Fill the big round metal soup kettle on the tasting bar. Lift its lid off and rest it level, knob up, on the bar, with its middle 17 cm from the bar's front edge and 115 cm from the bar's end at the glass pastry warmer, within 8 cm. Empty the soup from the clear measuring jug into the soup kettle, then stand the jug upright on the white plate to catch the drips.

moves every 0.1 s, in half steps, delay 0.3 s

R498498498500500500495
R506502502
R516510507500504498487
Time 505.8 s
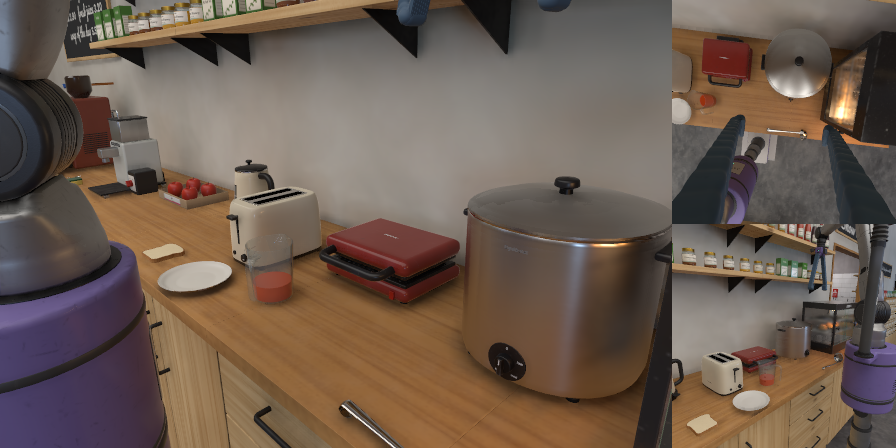C519 R548493422500600500566500425190e442383398

R533524517502506496500
R547536524502508494486
R559546530502512492500
R567554535504514490484
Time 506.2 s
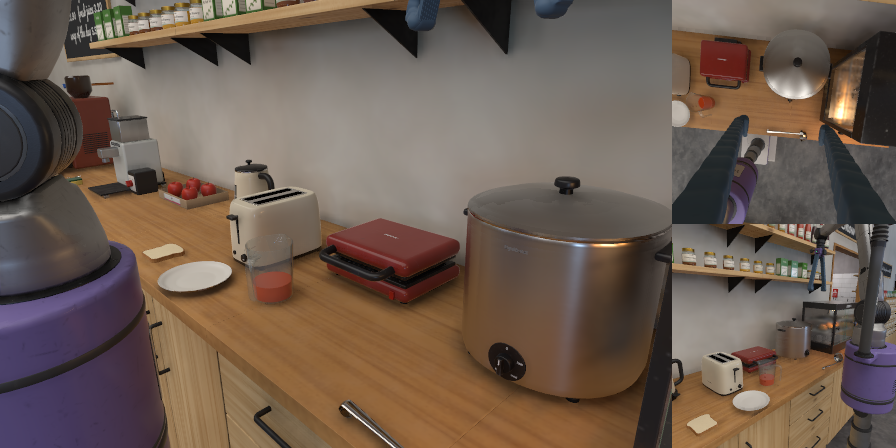C519 R550494422500600500565500424174e444384398

R570558539506514488500
R570560539506514488484
R568560539506514488500
R568560541506516488484
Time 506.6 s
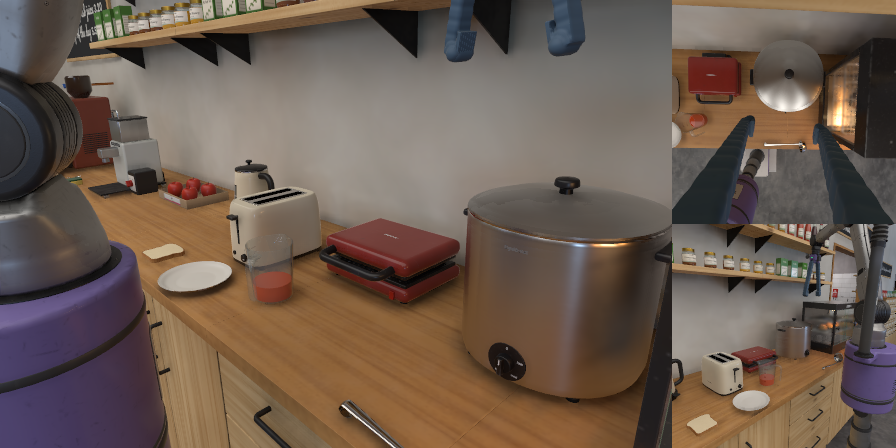C519 R564506430505600501558498418145e453387402

R566560541508516488500
R564562542508514488484
R562564544508514488500
R560562546508514488488
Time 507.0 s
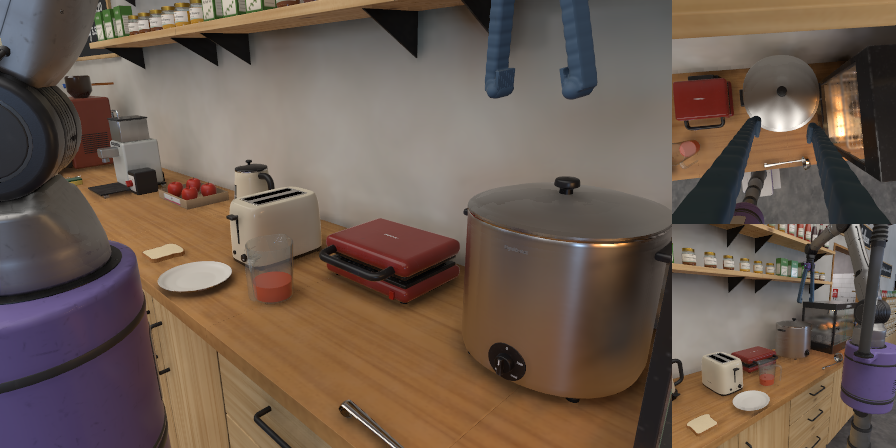C519 R579520439512599503548497412115e463392406

R554558542508514488500
R545550536508512488496
R533536527508508490500
R521522517506506492500
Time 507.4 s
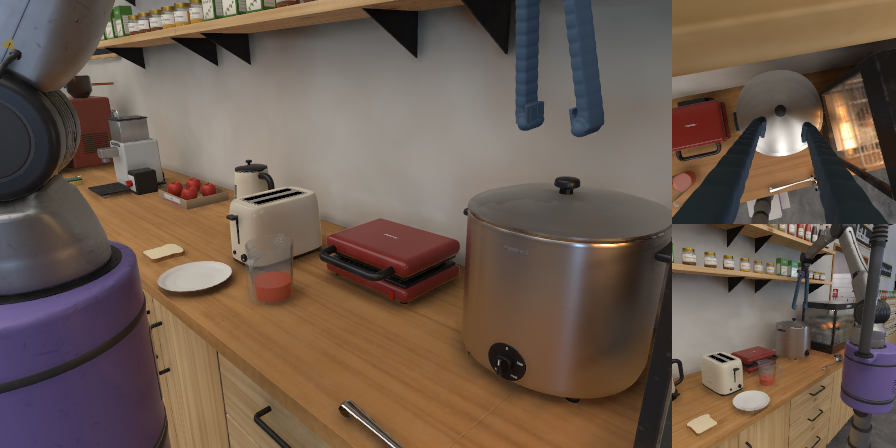C519 R593535449518598505538498407089e473398411

R510510508
hold
hold
R498496498
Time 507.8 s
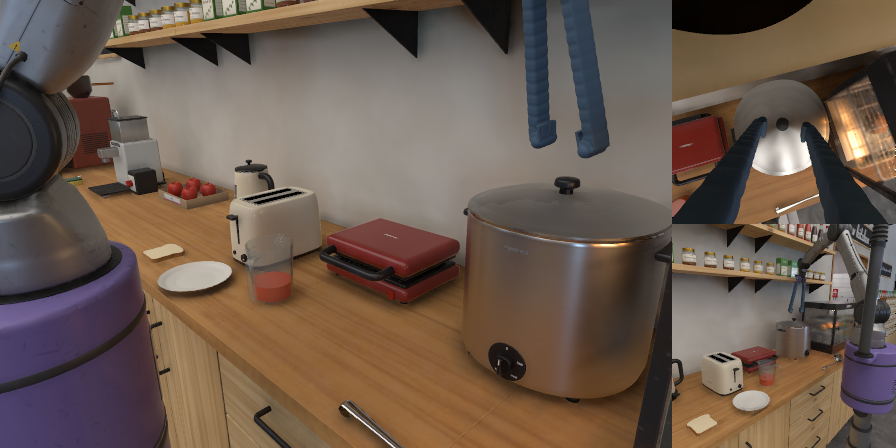C519 R600543455524597507532499405085e478402414

hold
hold
hold
R496494498
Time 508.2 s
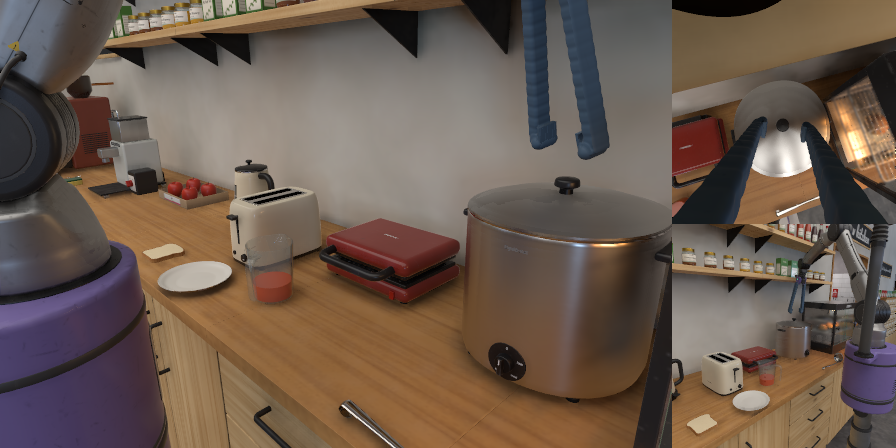C519 R600543455525597508532500405085e478402414

hold
hold
hold
R502510500500500500495
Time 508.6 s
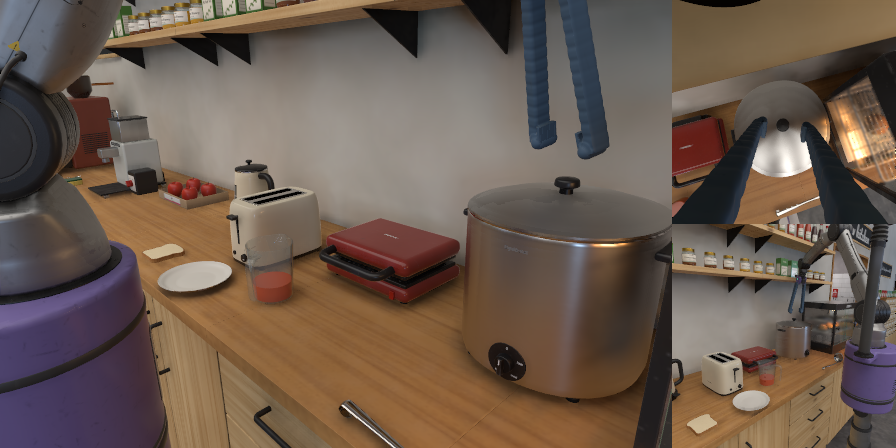C519 R600542455525597508532500405085e478402414

R506524500500500500487
R510540502
R512550504502500500492
R510552504
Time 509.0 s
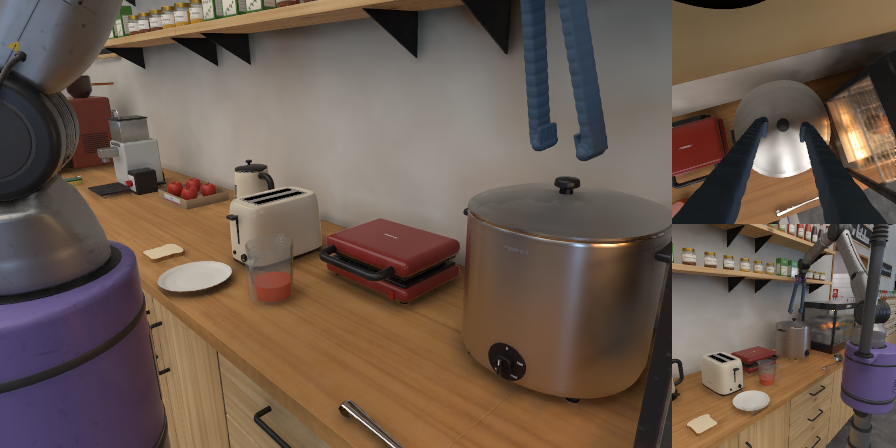C519 R600544455525597508532500405075e478402414

R508550502
R506536500
R504522500
R500508500
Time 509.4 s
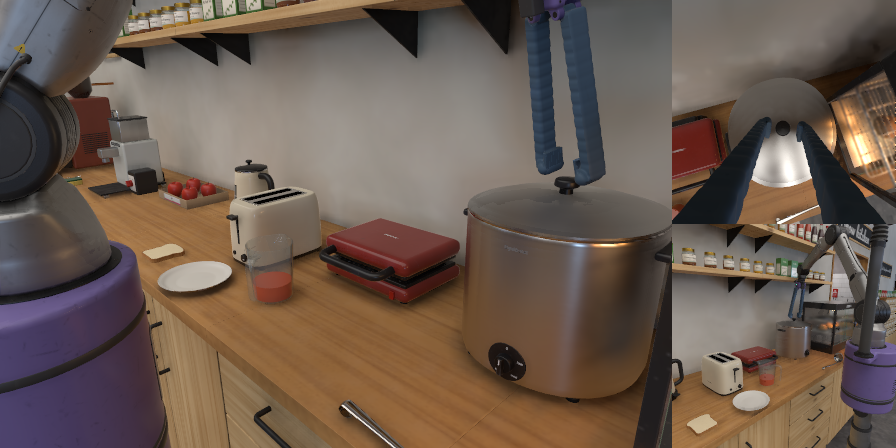C519 R603556456524597508532500405064e484406416

R500500500500500498497
hold
R498496498500500500460
R498496498500500500460
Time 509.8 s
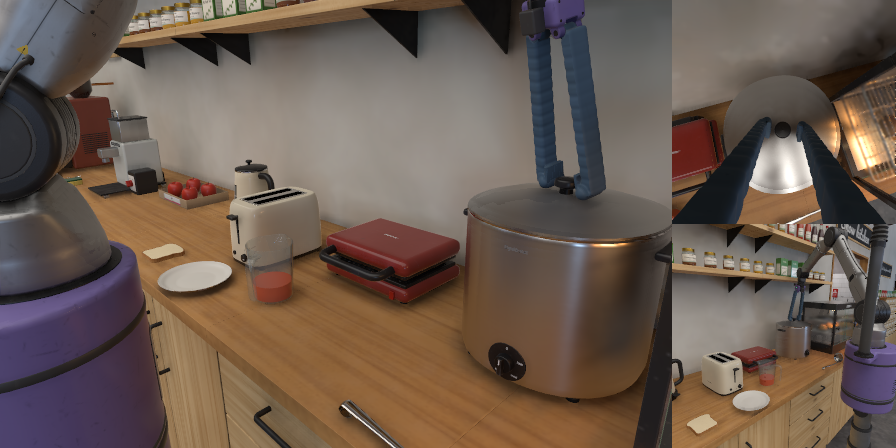C519 R604561456524597509532500405064e487408417

R498496498500500500469
hold
hold
hold
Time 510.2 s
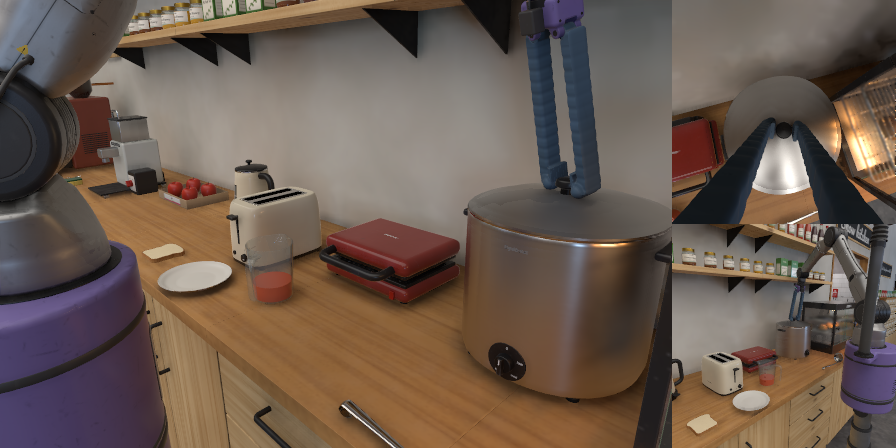C519 R604561456525597508532500405042e486408417

R498480498
R496462498
R484440501500502500500
R464432501500504500500
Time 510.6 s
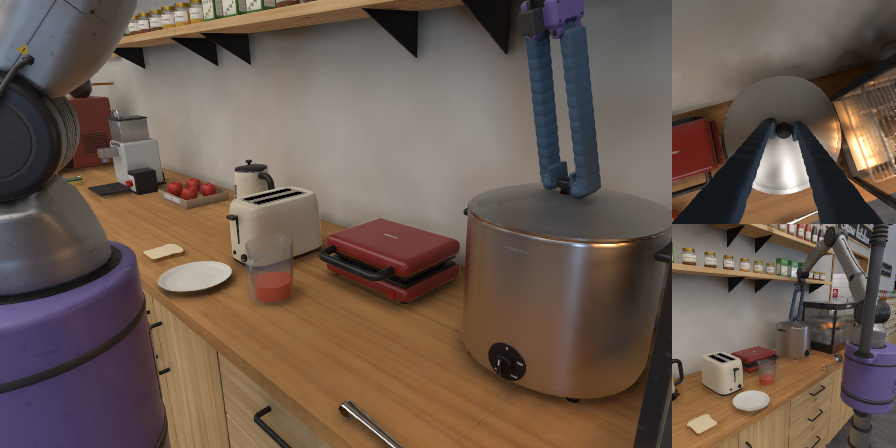C519 R603560456524597508532500405042e486408417

R432450505500508498500
R402478506500512500500
R388492508500514502500
R388494508498516506500
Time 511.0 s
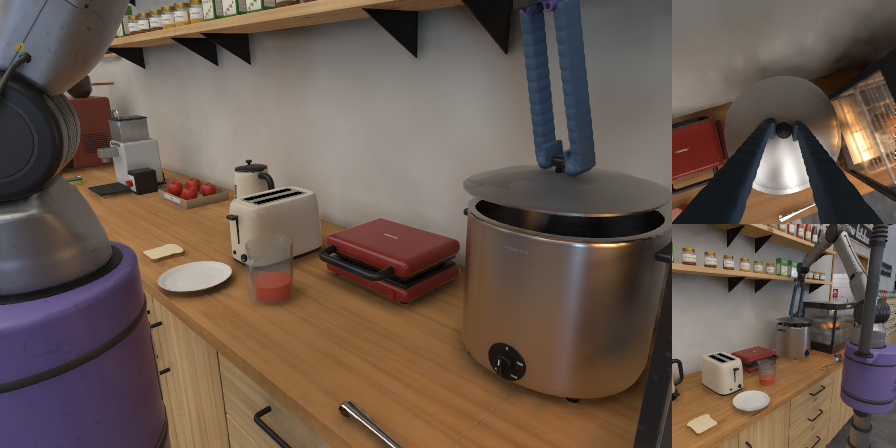C519 R599549457525597508530500405042e481404416

R392496508498518506500
R394496510500518506500
R390496510500520504500
R390496506500522504500
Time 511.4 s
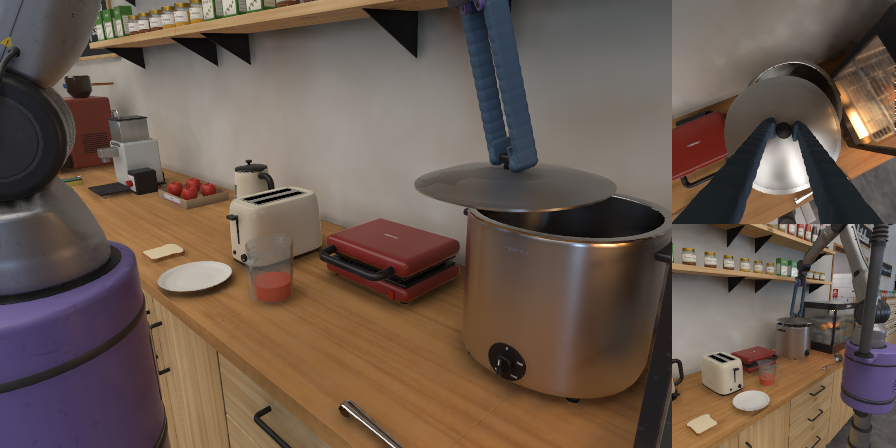C519 R575549459527596505518500402042e463393415

R390496508500522504500
R392496508500522506500
R392496508502522506500
R392496510502524506500
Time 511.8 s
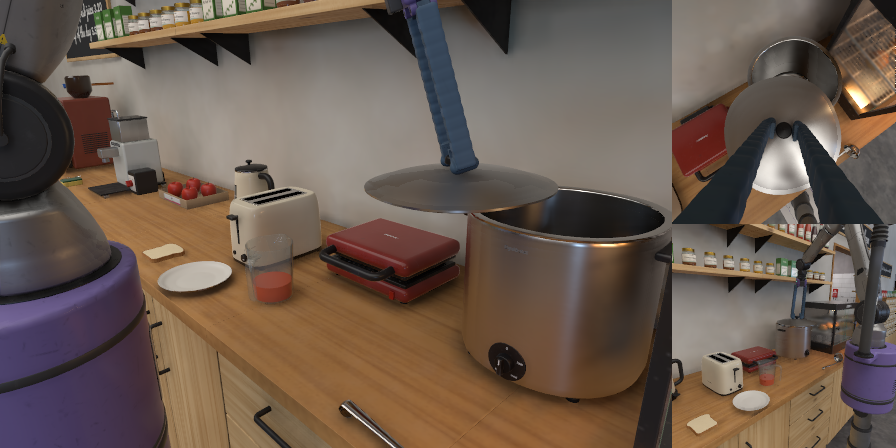C519 R551549461528596500502500400042e447387415

R390498508500524504500
R392504508500522504500
R396520510502520504500
R402536508502520506500
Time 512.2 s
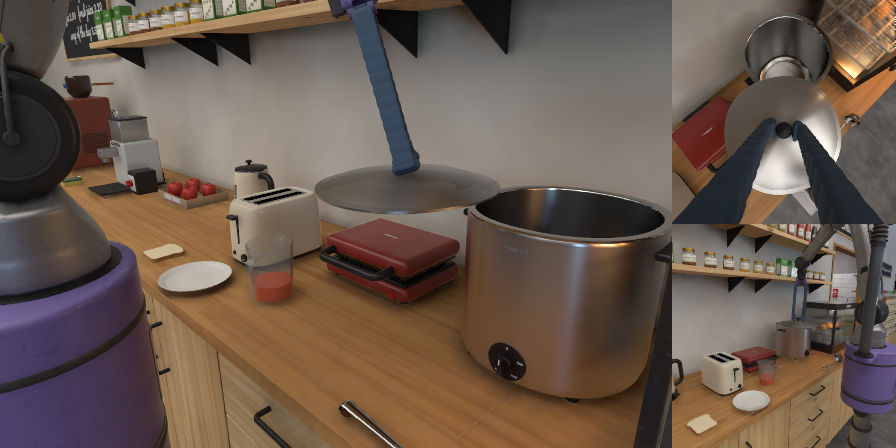C519 R528549463527596495483500401042e433383413

R416556507502522506500
R428574507500522506500
R444588504500524506500
R456594504502524504500
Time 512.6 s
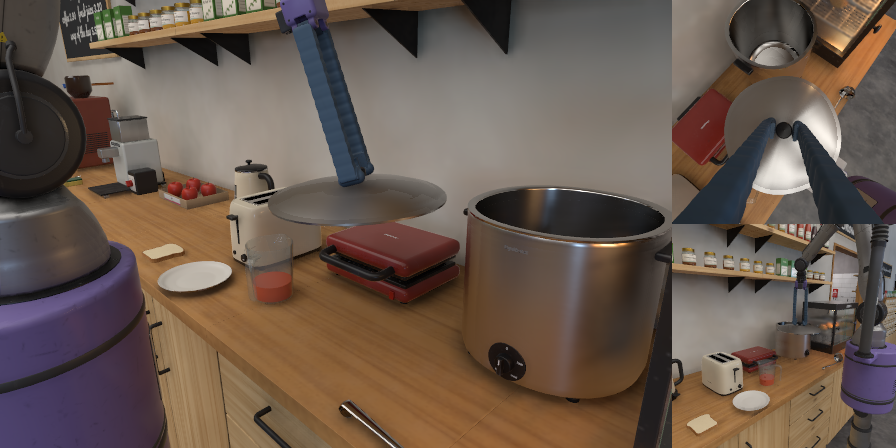C519 R506556465527596492467501405042e425381413

R466598503502522504500
R470598501502522502500
R476600501500522502500
R482600499500520502500
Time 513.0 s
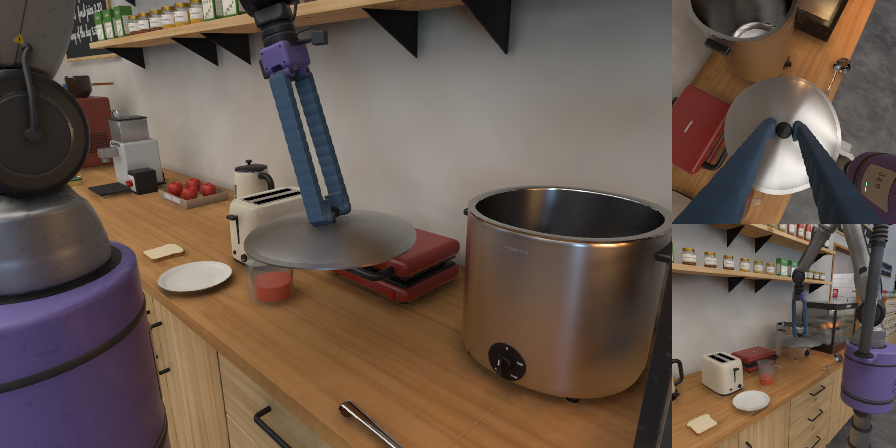C519 R495576466523596487450500413042e431385427

R490600500502518502500
R496600500502518502500
R500596500
R506590504500504500500
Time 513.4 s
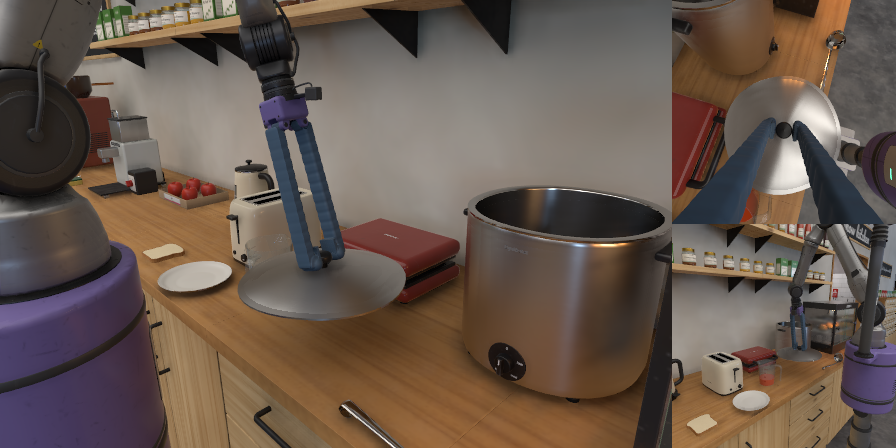C519 R490600466520596483437500423042e443396447

R510576510
R515560513
R512538512
R508520508
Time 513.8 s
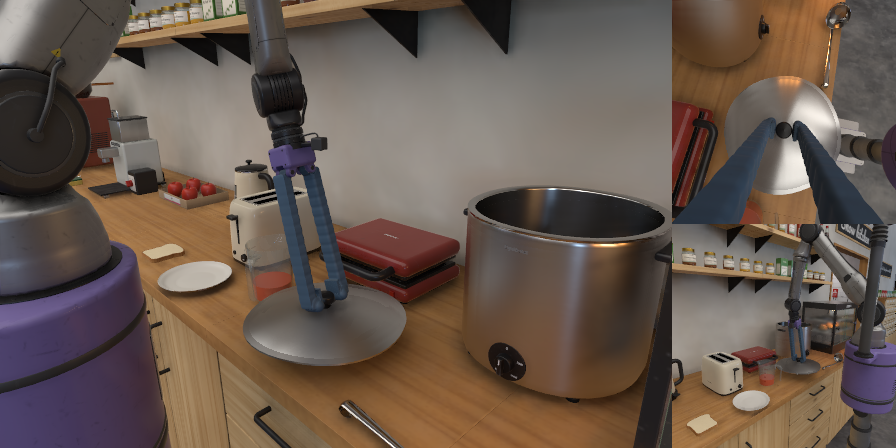C519 R491622467518597481431499428042e457412465

R502504504
hold
R498494498
hold
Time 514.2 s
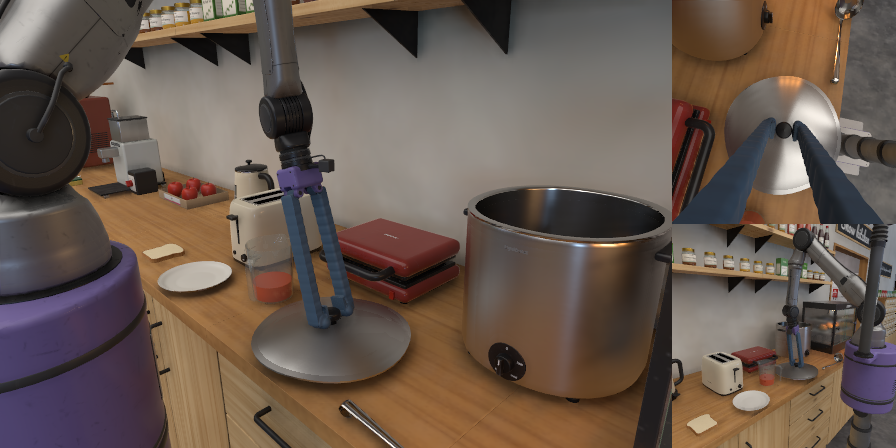C519 R494631469518597481431499428042e463422473

R498496498
R498500498
R500504500
R500506500
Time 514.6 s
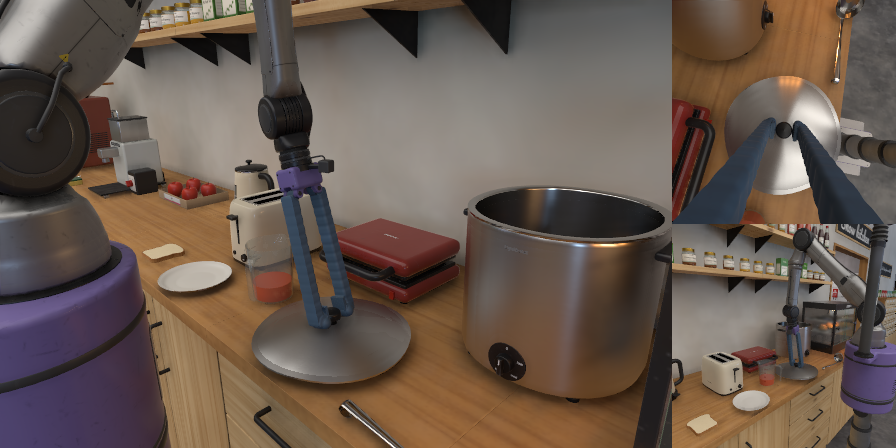C519 R494631469518597482431499427042e463422473

R498506498
R498504498
R498504498
R498506500
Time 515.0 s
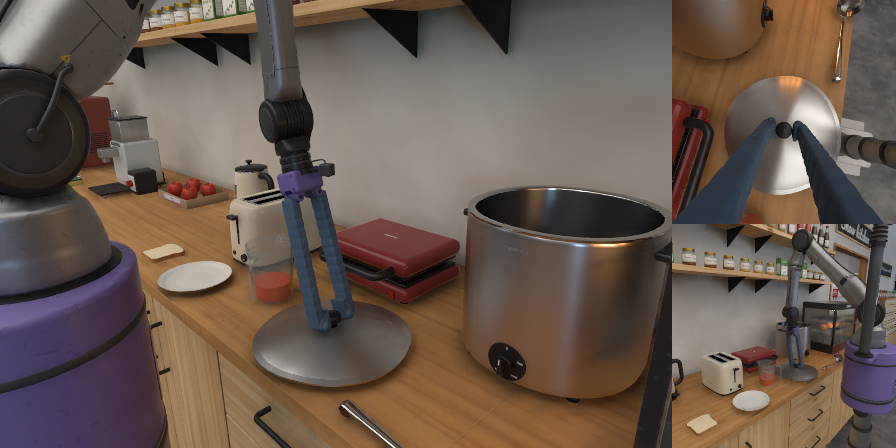C519 R494633470518597482431499427042e464424474

R498494498
hold
R498494498
hold
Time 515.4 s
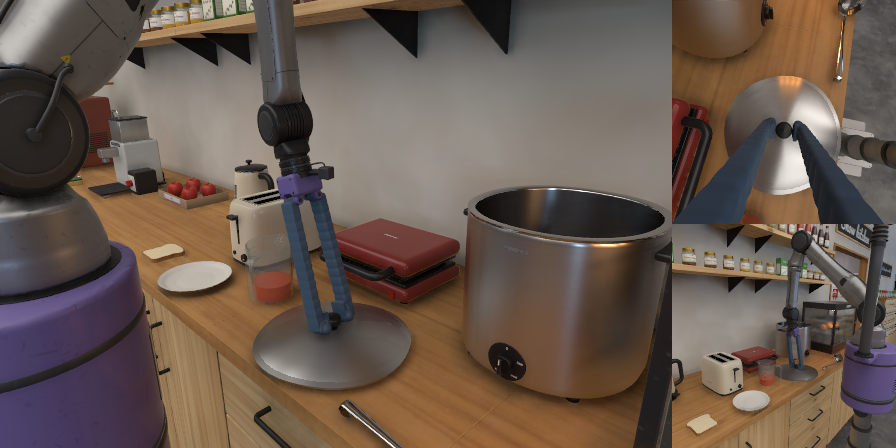C519 R494634470519597482431500427042e465425475

hold
hold
R500498498502500500533
hold
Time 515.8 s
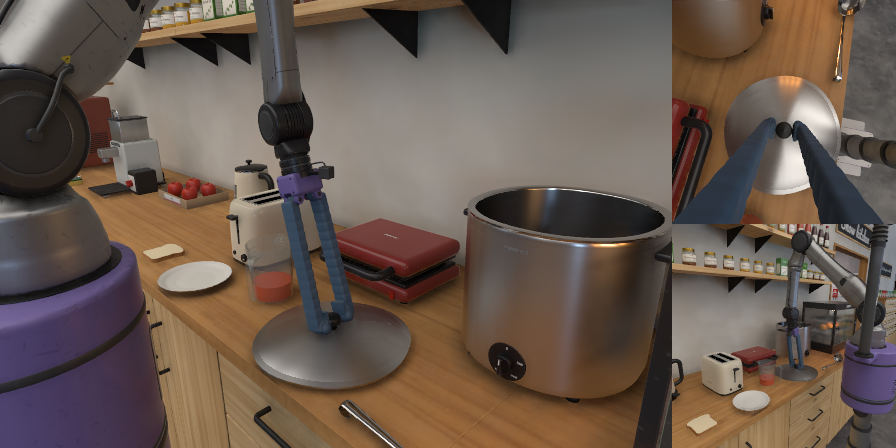C519 R494634470518597482431499427042e465425475

R498496498
R498496500
hold
hold
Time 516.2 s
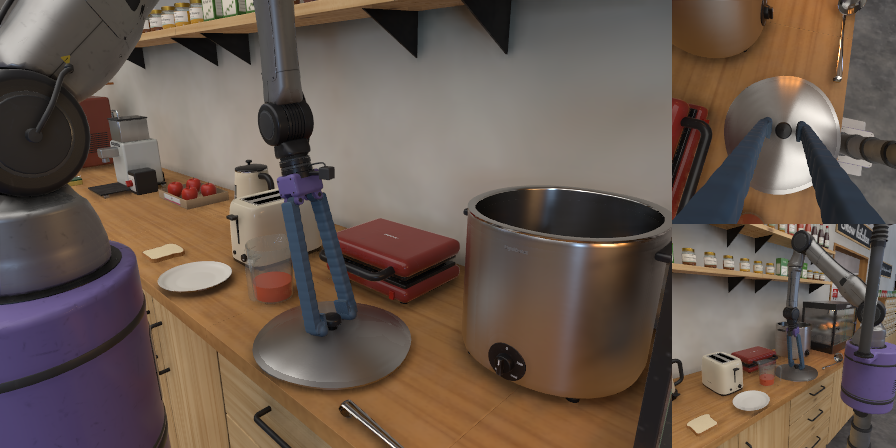C519 R494634469518597482431500427073e465425474

R498482500
R498464500500500500507
R498438498
R500418496500500500515
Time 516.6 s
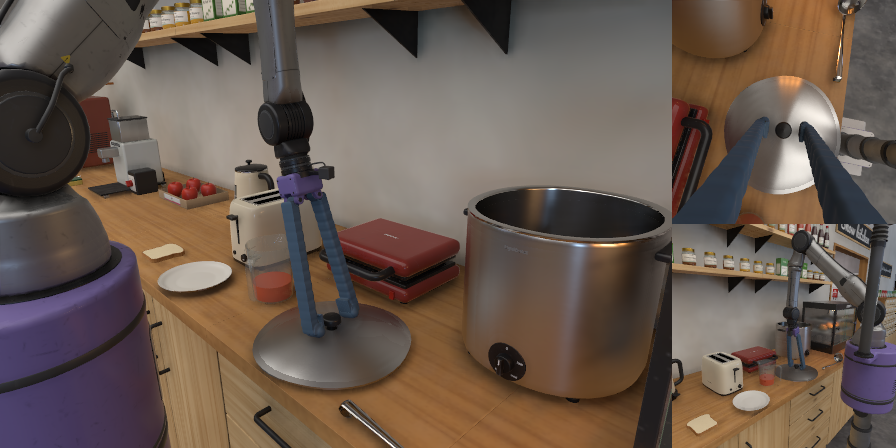C519 R494634469518597482431500427075e465424474

R500402498
R496396500498500500526
R484396511496498498500
R473402525494496494531
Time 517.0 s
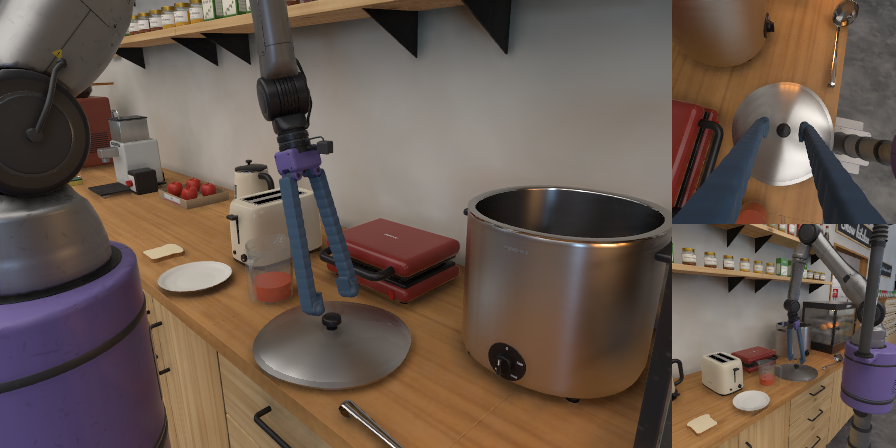C519 R494619470519597483431501427075e459414466

R460424544492494490500
R448446556490492488514
R442470564490490488500
R441488566490490488500
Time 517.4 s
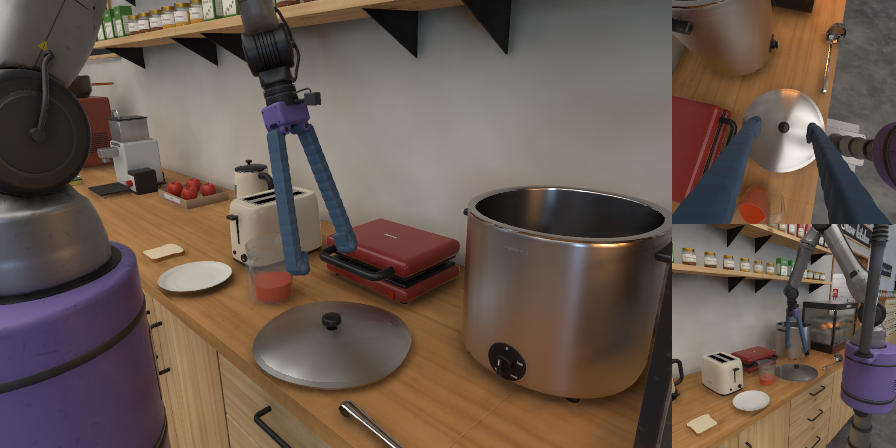C519 R490597474523596482433502425115e444399453

R439498566489488486513
R437502570489488486500
R433502573491488486514
R431502573491486486500
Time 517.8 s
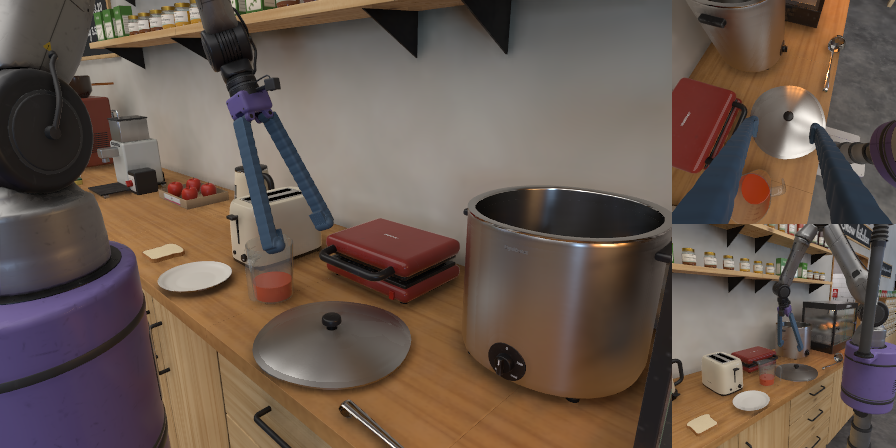C519 R478592487534591477439502420134e428399461

R431502575491486486513
R429502579491486486500
R429502579491486484514
R429502579491486484500
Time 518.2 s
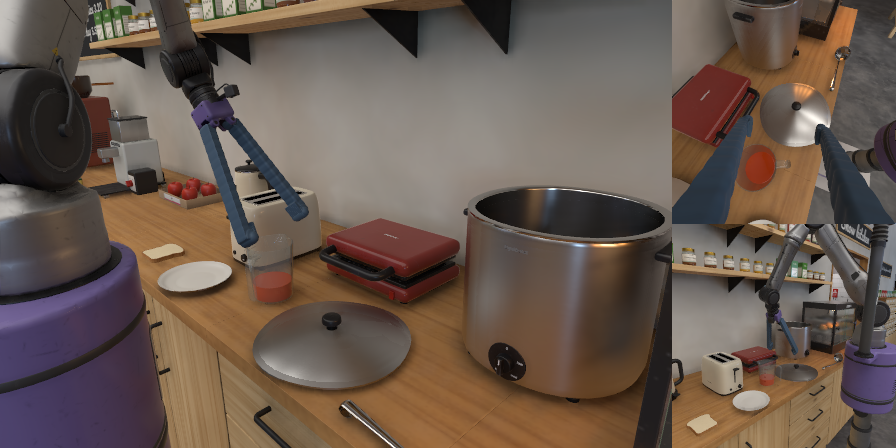C519 R462593503547584474448502415161e411408477

R429510575491486486509
R438532564492488488500
R456554550494490490500
R477568527498494494500
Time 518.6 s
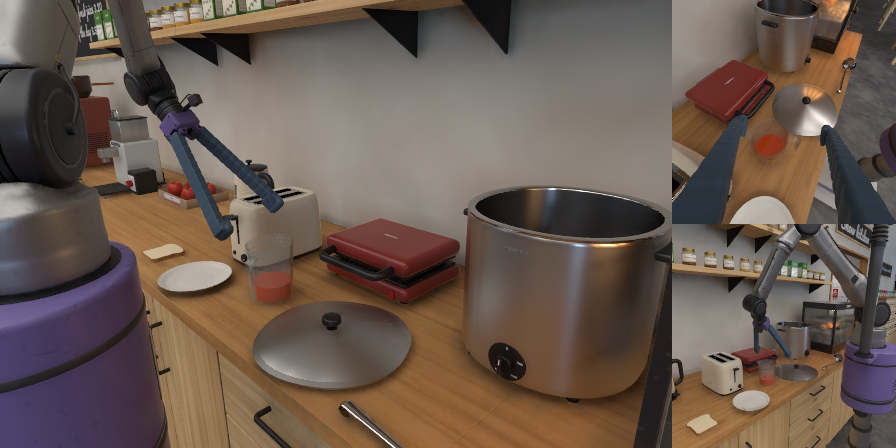C519 R447594521560575473457501410186e393420491

R494566506
R502546498
R500524498
R498508500
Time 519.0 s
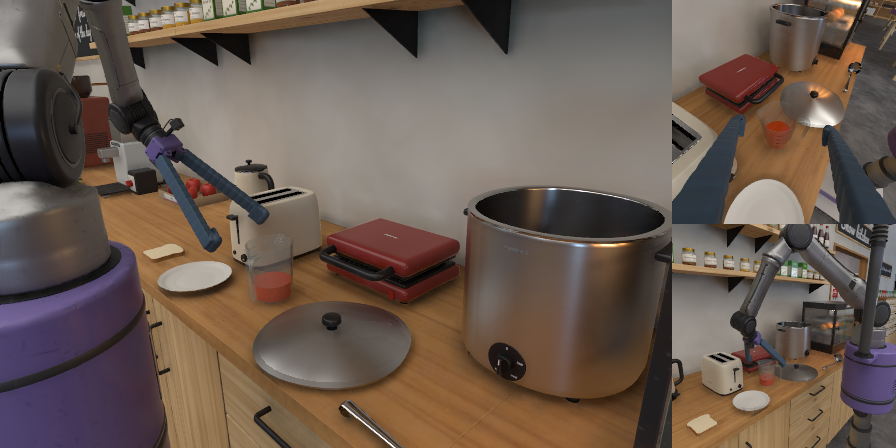C519 R438606530566569472462499408189e380438504

R500500498
hold
hold
R504510496
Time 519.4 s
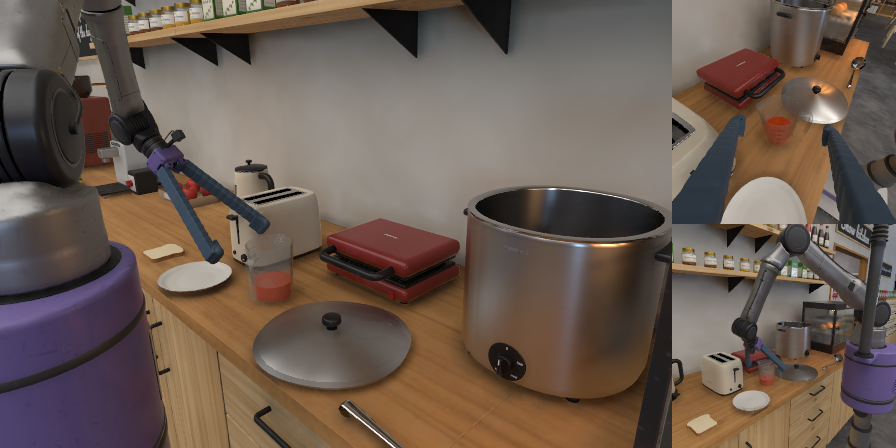C519 R438611530566570473462500407189e379443507

R508524494
R514544491
R518558489
R522566487
